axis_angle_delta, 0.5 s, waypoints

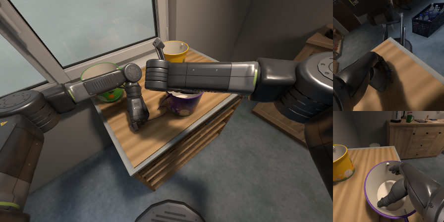R 634 22 122, 54 19 -82, 34 -94 0, 96, tips 15 -13 123, 21 107 124, 4 107 125, -12 107 121, -28 105 102. L 482 213 5, -13 20 -97, 84 54 0, 0, tips 18 -37 105, 19 -54 109, 7 -45 62, -10 -43 56, -22 -42 51. Base. Head 9 34. Camera 231 15 459, 61 12 -78, 14 -99 -4

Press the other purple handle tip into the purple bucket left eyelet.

right position: 0.1 -0.1 0.0; rotation: 0.77 -0.15 0.62 0.1; thumb: 0.0 -0.1 0.0; index: 0.0 0.1 0.0; middle: 0.0 0.1 0.0; ring: 0.0 0.1 -0.1; little: 0.0 0.0 -0.1
left position: 0.0 0.0 0.0; gripper: 0.1; thumb: 0.3 -2.1 -1.2; index: 0.6 2.2 -2.1; middle: 0.0 0.0 0.0; ring: 0.0 0.1 0.0; little: 0.0 0.0 0.0
base: 0.0 0.0 0.0
